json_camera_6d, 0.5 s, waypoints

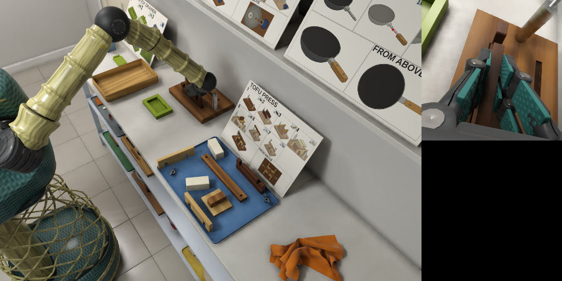R -100 -247 1724, -36 2 93, 79 -52 32, 14. Base. Camera 1187, -1 -68 -73
{"arm": {"position": [-0.100, -0.247, 1.724], "rotation": [-0.488, -0.857, -0.167, 0.795, -0.515, 0.320], "gripper": 0.014}, "base": [0.000, 0.000, 0.000]}

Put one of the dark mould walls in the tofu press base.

{"arm": {"position": [-0.102, -0.246, 1.727], "rotation": [-0.481, -0.858, -0.180, 0.796, -0.513, 0.321], "gripper": 0.000}, "base": [0.000, 0.000, 0.000]}
